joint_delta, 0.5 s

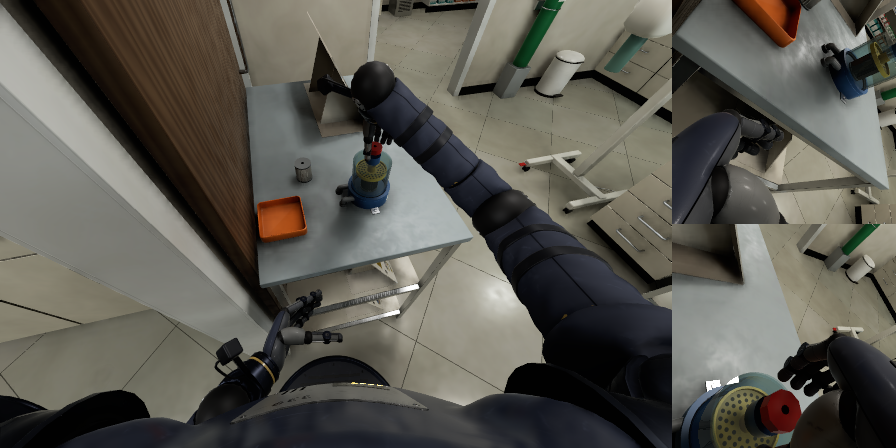R joints 62 17 -49 89 19 -109 69, 633 -127 175, 0 0 -100, 86 -51 0, 61, tips 15 8 124, 21 84 125, 4 85 125, -13 85 122, -28 87 109. L joints -45 24 -30 139 -6 -23 106, 260 10 55, 28 -95 -17, -84 -33 43, 96, tips 15 12 123, 21 -106 124, 4 -106 125, -13 -107 122, -28 -104 102. Torso joints 723. Camera 122 -3 573, 57 -3 -82, -6 -100 0

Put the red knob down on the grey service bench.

R507511491505519511494471t500515500i500483500m500484500r500483500l500480500 L500500499504500496500500 T498
